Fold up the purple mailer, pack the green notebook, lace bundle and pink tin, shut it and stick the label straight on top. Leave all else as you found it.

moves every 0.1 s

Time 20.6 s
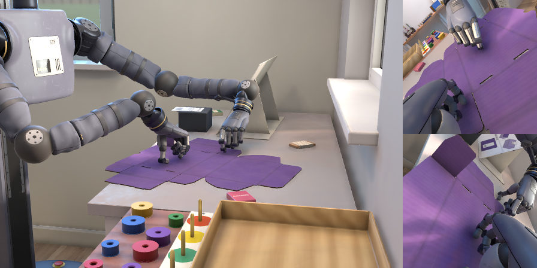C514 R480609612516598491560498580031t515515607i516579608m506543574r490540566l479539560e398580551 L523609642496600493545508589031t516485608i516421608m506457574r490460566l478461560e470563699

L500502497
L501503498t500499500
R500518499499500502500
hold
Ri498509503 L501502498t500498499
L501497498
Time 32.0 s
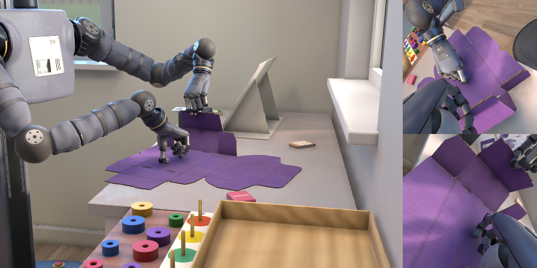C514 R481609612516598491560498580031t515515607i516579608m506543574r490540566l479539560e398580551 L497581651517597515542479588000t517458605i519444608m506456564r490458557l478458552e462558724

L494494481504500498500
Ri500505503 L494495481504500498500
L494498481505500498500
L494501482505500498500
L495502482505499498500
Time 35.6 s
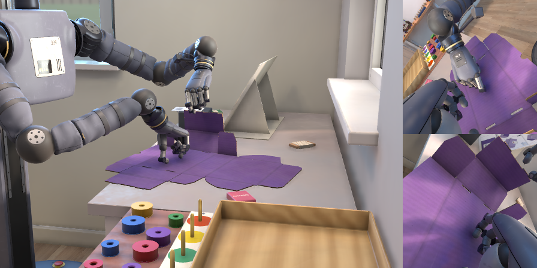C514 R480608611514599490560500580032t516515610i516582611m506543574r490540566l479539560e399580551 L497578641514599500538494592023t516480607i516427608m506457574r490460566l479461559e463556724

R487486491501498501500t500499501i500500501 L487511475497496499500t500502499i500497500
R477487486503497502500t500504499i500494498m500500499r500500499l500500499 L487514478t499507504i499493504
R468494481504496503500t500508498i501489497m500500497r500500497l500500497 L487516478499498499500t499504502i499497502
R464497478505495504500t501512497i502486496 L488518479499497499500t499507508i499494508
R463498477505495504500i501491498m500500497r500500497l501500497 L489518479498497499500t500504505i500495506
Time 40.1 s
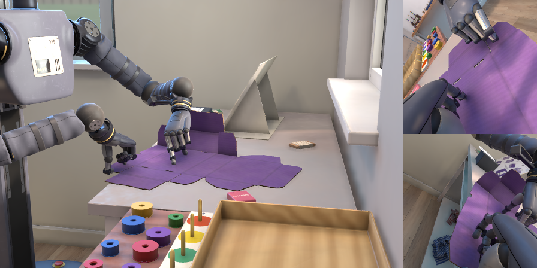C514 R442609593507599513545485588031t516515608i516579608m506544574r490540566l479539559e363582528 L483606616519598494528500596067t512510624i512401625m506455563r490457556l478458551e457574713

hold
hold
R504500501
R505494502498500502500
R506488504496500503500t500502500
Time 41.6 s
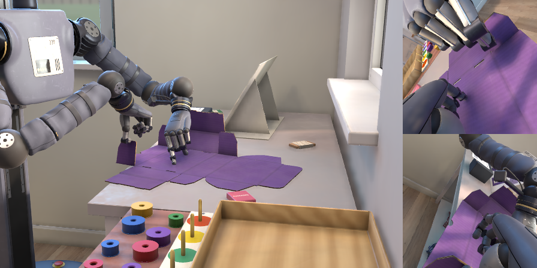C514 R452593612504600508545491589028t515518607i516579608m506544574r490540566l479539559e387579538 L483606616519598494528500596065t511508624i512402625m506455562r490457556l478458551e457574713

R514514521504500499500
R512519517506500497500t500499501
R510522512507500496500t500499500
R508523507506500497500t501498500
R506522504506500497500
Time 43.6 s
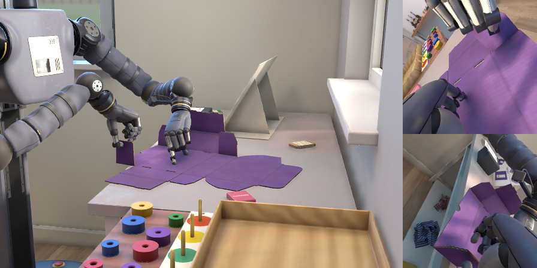C514 R446595605527595487545499589018t517523606i517568608m506544574r490541566l479539560e379580534 L483606616519598494528500596065t511508624i512402625m506455562r490457556l478458551e456573713

R499501495495500494500t500501500i500498500
R502502498498500499500t500507498i501493498m500500498r500500498l500500498
Rt500501499i500498499m500500501r500499500l500500499
Rt501506498i501495498m500500498r500500498l500500499
Rt501502501i500497501m500500501r500500501l500500501
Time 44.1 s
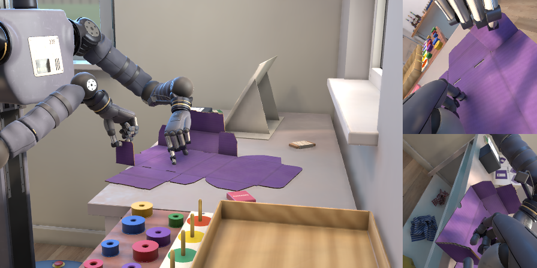C514 R445595604531594484546500589009t517529605i518563606m506543573r490540565l479539558e377581533 L483606616519598494528500596065t511508624i512402625m506455562r490457556l478458551e456573713

hold
Rt500502501i500497501
Rt500503501i501496501
Rt500504500i501496500
Rt500504500i501495500
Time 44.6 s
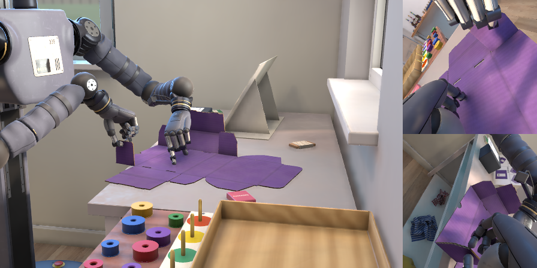C514 R445595604530594484546500589002t518533607i519558608m506543574r490540566l479539559e377581533 L483606616519598494528500596065t511508624i512402625m506455562r490457556l478458551e456573713

Ri500495500
Rt500503500i500495500
Rt500503500i500495500
Rt500503500
Rt500500499i500499499
Rt501508495i502492494m500500499r500500498l500500499
Rt502515490i503485489m500500497r500500497l501500497
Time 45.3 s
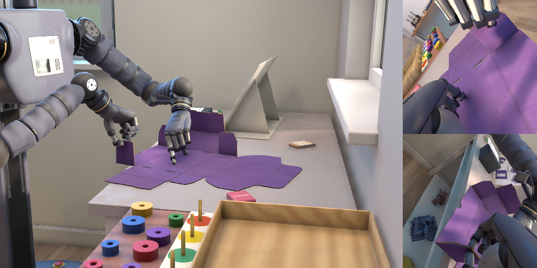C514 R446595604530594484546500589000t518537606i519552608m506543574r490540566l479539559e377581533 L483606616519598494528500596065t511508624i512402625m506455562r490457556l478458551e456573713

Rt503519487i505482486
Ri504482486m500500497r500500497l501501497
Rt502520487i504481486m500500497r500500497
Rt503520487m500500497l500500498
Rm500500497r500500497l500500498
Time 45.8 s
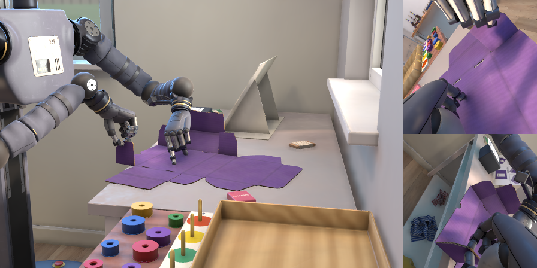C514 R446595604531594485546500589000t518537606i519551608m507544568r490540561l479540555e377581533 L483606616519598494528500596065t511508624i512402625m506455562r490457556l478458551e456573713

R504502499m500500497l500500498
R509500497
R515498494i504481485m500500497r499501498l500501498
R518499492
R520501491
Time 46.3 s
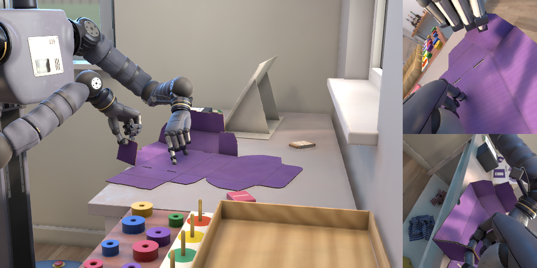C514 R450593602530594485545500589000t518537606i520551608m507544564r490541557l479541552e379579532 L484606616519598494528500596064t510508624i511402625m506455562r490457556l478458551e456573713

R521503490m500501498r500501499l500501499
R521506489
R520509489
R520511489m500501500r500501499
R520513490
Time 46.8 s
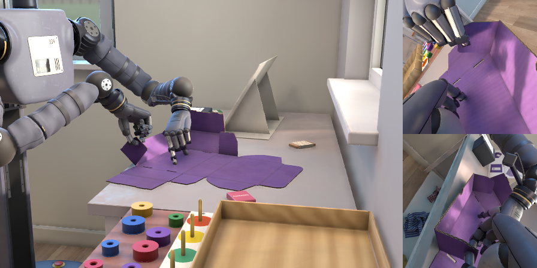C514 R458594598531594485546500589000t518537606i520551607m507545563r490542556l478542551e382577532 L484606616519598494528500596064t510508624i511402625m506455562r490457556l478458551e456573713

R519514491
R517516491
R516516492
R515517493
R514516494
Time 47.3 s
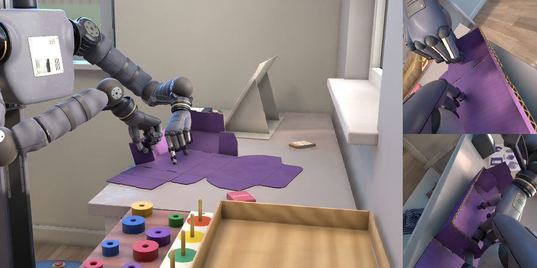C514 R465598594530594485546500589000t519537606i520551608m507546562r490542556l478542551e384577532 L484606616519598494528500596064t510508624i511402625m506455562r490457556l478458551e456573713

R513515495
R512514495
R509511496
R505507498
R499499501
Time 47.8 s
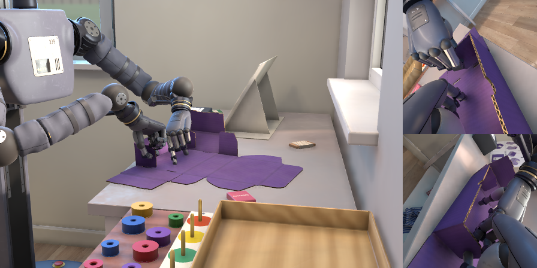C514 R467601593530594484546500589000t520537607i520550608m506546562r490542556l478542551e384577533 L484606616519598494528500596064t510508624i511402625m506455562r490457556l478458551e456573713

R493491504
R490488507
R489489507
R488491508
R488492508t500516490i503486489
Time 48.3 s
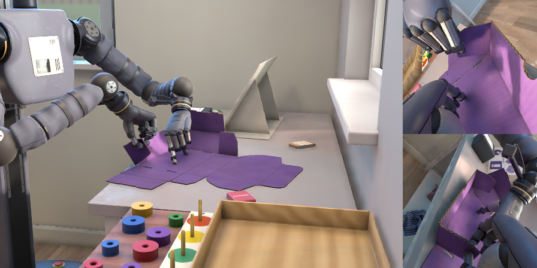C514 R460594597531594484546500589000t519537607i519550608m507545563r490542556l478542551e383576532 L484606616519598494528500596064t510508624i511402625m506455562r490457556l478458551e457573713

R493496505t500506497i501495497
Rt500499500i500501500
Rt500498500i500502501
R504501500t500496499i499503500
Rt500496500i499504500
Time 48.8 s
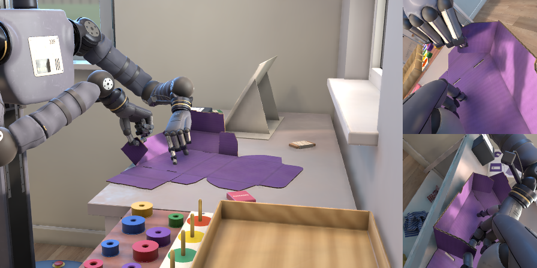C514 R458593598531594484546500589000t519534606i519553609m507545563r490542556l478542551e383576531 L484606616519598494528500596064t510508624i511402625m506455562r490457556l478458551e456573713

Rt499491500i498512499m500499505r500500503l501498502
Rt499495500i499510499m500498507r500499504l500498505
Rt498499500m500498507r500500505l500499504
Rt499502500m500500506r500499504l500499503
Rm500500504r500500503l500500502
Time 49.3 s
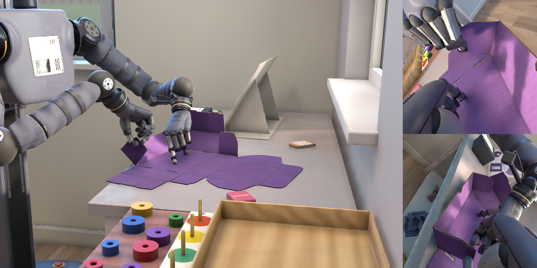C514 R458593598530594484546500589009t518530607i518564608m507543572r490541562l478539556e383576532 L484606616519598494528500596064t510508624i511402625m506455562r490457556l478458551e456573713

Rm500500503
Rr500500502l501500502
Rl501500502
Rr500500502
Rr500499501l500500502
Rr500499501
Rr500499501
hold
R503503500
hold
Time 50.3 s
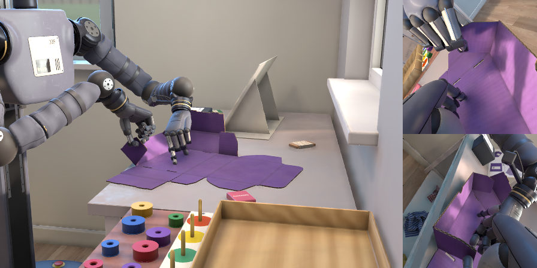C514 R458593598530594484546500589008t518530607i518564608m507543574r490540566l479539560e383576532 L484606616519598494528500596064t510508624i511402625m506455562r490457556l478458551e456573713

hold
hold
R522500490502500505500t499497500i499502500
R539499480505500509500t499495500i499504500
R544500476506500511500i499505500
R540503475506500511500t500497500
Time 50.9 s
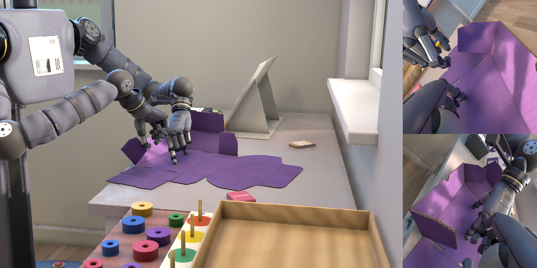C514 R470593592520597490546500589014t517526607i517568608m507543574r490540566l479539560e391572532 L484606616519598494528500596064t510508624i511402625m506455562r490457556l478458551e456573713

R531508472507499509500t500495500i500505500
R522515468508499507500i500504500
R518519466508500506500t499493500i499506500
R518520467508500506500t499497500i499503500
R520523470506500505500t499494501i499505500
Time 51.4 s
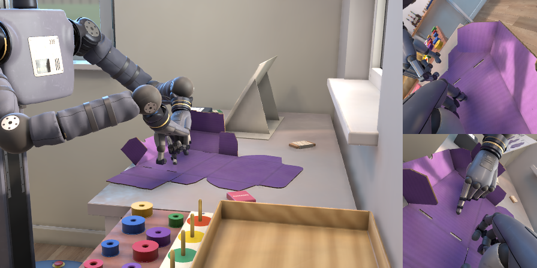C514 R481599575506600505545493589025t516519607i516575608m507543574r490540566l479539560e395568533 L484606616519598494528500596064t510508624i511402625m506455562r490457556l478458551e456573713

R522526475503500503500
R517524484
R510519493t500499500
R506512499
R505506502
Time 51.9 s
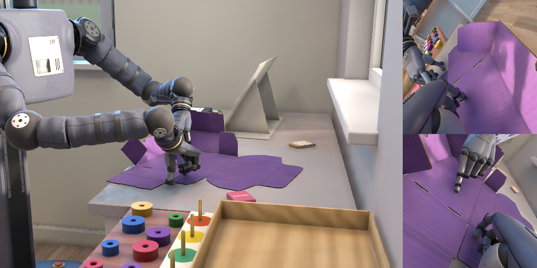C514 R487609568504600508545491589030t516515607i516578608m507543574r490540566l479539560e400568537 L484606616519598494528500596064t510508624i511402625m506455562r490457556l478458551e456573713

R505503504
R505502505
R506502505
R506502505
hold
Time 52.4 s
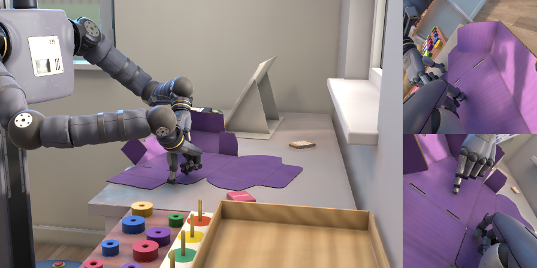C514 R488609571504600507545492589032t516514608i516578608m507543574r490540566l479539560e401568538 L484606616519598494528500596064t510508624i511402625m506455562r490457556l478458551e456573713

hold
R504503502t499502499
hold
R504502502t499503499
R505496503
R506488503
R507483506501500500500
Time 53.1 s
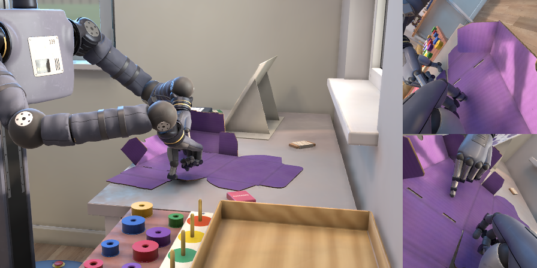C514 R488605571504600507545492589032t517513608i516578608m507543574r490540566l479539560e401567537 L484606616519598494528500596064t510508624i511403625m506455562r490457556l478458551e456573713

R508481509t498504498
R510480513t497505498
R512481518
R514486522
R516491525t497503499
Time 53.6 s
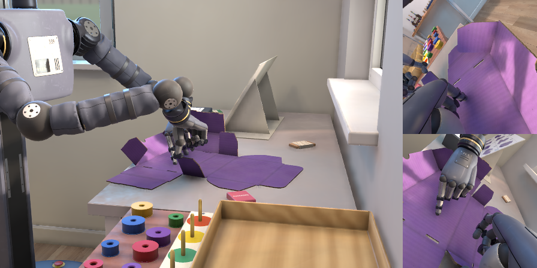C514 R492593579505600507546491589029t517517607i516578608m507543574r490540566l479539560e406563539 L484606616519598494528500596064t510508624i511403625m506455562r490457556l478458551e456573713

R517498526t497502499
R517503525t497501500
R516509524501500501500
R515514523502500500500t498498501
R514520519504500499500
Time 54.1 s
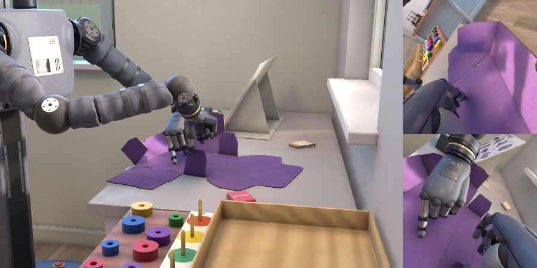C514 R499594593505599509545490589026t514520606i516578608m507543574r490540566l479539560e413561548 L484606616519598494528500596064t510507624i511403625m506455562r490457556l478458551e456573713

R512524515506500498500t499495501
R510524511507500497500t501496501
R508524508507500497500
R506523505507500497500
R504521503506500497500t501499500
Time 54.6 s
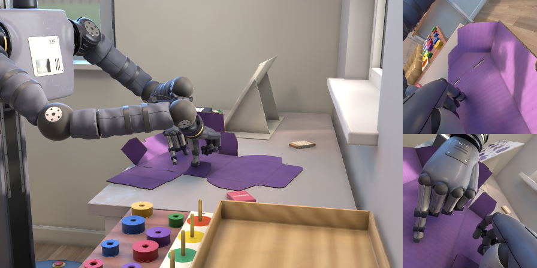C514 R502605598511597521544477587031t514515607i516578608m507543574r490540566l479539560e413566554 L484606616519598494528500596064t510507624i511403625m506455562r490457556l478458551e456573713

R503515501
R503506499t502499500
R502497497497500503500
R500486494494500504500
R497481488492500504500t501500500
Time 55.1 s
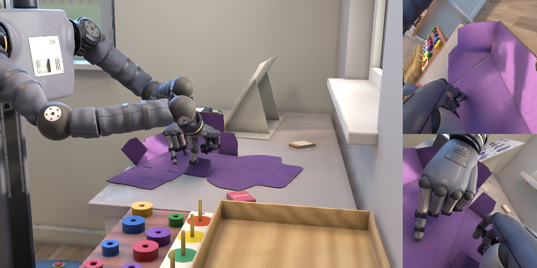C514 R501601596509598516545482588031t516514607i516578608m507543574r490540566l479539560e412566553 L484606616519598494528500596064t510507624i511403625m506455562r490457556l478458551e457573713

R494485482492500504500t500503499i500498500
R494491479493500503500t500506499i501496499r500500499l500500499
R495496480494500501500t500506499i501495499m500500498r500500498l500500498
R498499482493500496500t500506499i501495499m500500497r500500497l500500497
R501500485491500492500t500506499i500495499m500500497r500500497
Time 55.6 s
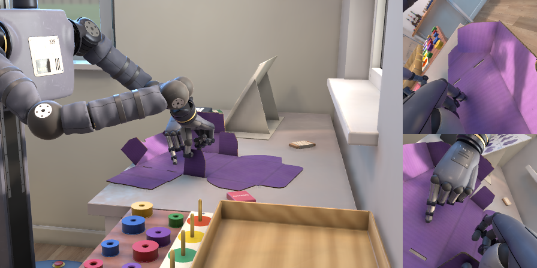C514 R497596585511599502545493589021t516521606i517572607m507543571r490540563l478539558e410563545 L484606616519598494528500596064t510507624i511403626m506455562r490457556l478458551e456573713

R502501487491501490500t501502500i500497501m500500502r500500502l501500502
R503501487491501489500i500496501
R503501487490500490500t500500501e488502486
R504501488491500491500t500503500e490500487
R504502492495500494500t500504499i501496499l500500499
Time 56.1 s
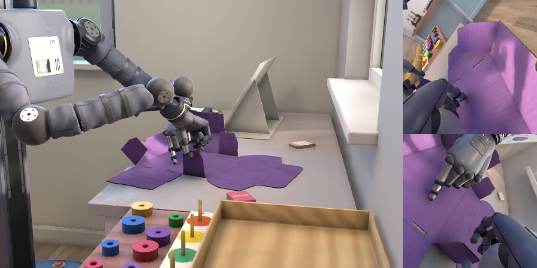C514 R498595578530594485545500589016t517525606i517568607m507543574r490540566l479539560e403565538 L484606616519598494528500596064t510507624i511403626m506455562r490457556l478458551e457574713

Rt500502500i500500501l500499500
Rt500503499i500496499m500500499r500500499l500500499
Rt500502501i500497501m500500501r499500500l500500501
Rt501504500i501495500l500501500
Ri501496501r500500501l500500501
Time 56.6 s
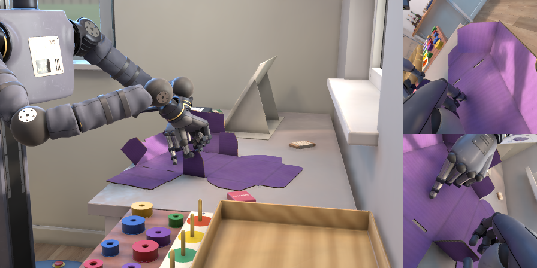C514 R498595578531594485545500589008t517529606i518562608m507543575r490540566l479539560e403565537 L484606616519598494528500596064t510507624i511403626m506455562r490457556l478458551e457574713

Rt501504500i501495500l500499500
Rt500503500i500495500l500499500
Rt500503500i500495500
Rt500503500i500495500
Rt500503500i501495500
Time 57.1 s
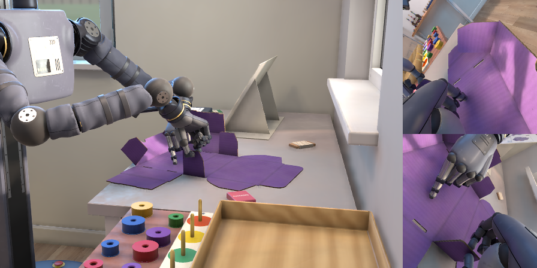C514 R498595578531594485545500589000t518534606i519555608m507543575r490540566l478538560e403565537 L484606616519598494528500596064t510507624i511403626m506455562r490457556l478458551e457574713

Rt500503500i501495499
Rt500503500
Rt500504500
Rt500503498i500496498m500500499r500500499
Rt501510493i502489493m500500497r500500497l501501498
Rt502517488i504483487
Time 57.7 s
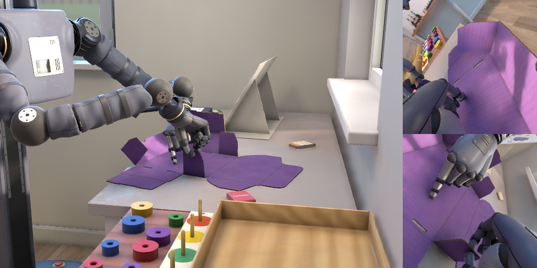C514 R498595578531594485545500589000t518537606i519551608m507543573r490540565l479539559e403565537 L484606616519598494528500596064t510507624i511403626m506455562r490457556l478458551e457574713

Rt503519487i505482486m500500497r500500497l501501497
Rt503520487i505481485m500500497r500500497
Rm500500497r500500497l500500498
Rm500500497r500500497l500500498
Rm500500497r500500497l500500498
R503504498
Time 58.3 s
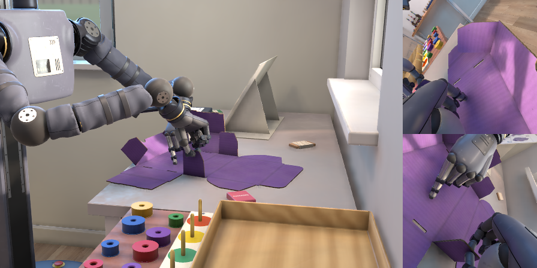C514 R498595578531594485545500589000t518537606i519551608m507543568r490540560l479540555e403565537 L484606616519598494528500596063t510507624i511403626m506455562r490457556l478458551e457574713

Rm500500497r500501497l500501498
hold
Rm500500497l500501498
R500502501
R494500504m500501498r499501499l500501498
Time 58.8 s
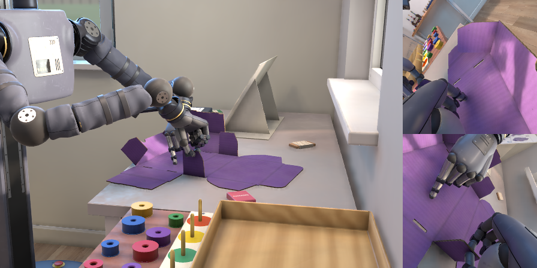C514 R497595578531594485545500589000t518537606i519551608m507544564r490541557l478541552e402566537 L484606616519598494528500596063t510507624i511403626m506455562r490457556l478458551e457574713

R489500506
R487502507
R487504508r500502499
R486507508
R486509509
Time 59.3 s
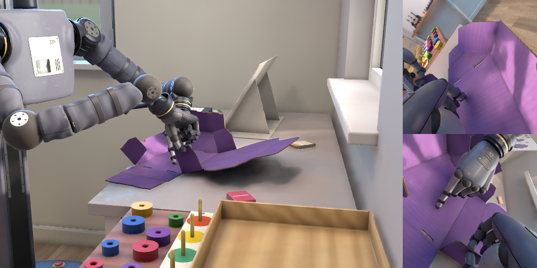C514 R490593581532594485545499589000t516537606i519551608m507544563r490543556l478542551e398568534 L484606616519598494529500596063t510507624i512403626m506455562r490457556l478458551e457574713

R486512509
R486514508
R487515507
R488516506
R489517506
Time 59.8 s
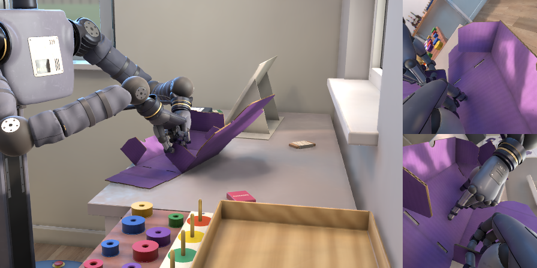C514 R482595586532594485545499589000t516537606i519551608m507545562r490543556l478542551e393571533 L484606616519598494528500596063t510507624i511403626m506455562r490457556l478458551e456574713

R490519506
R491520505
R493520504
R496519503
R497517502
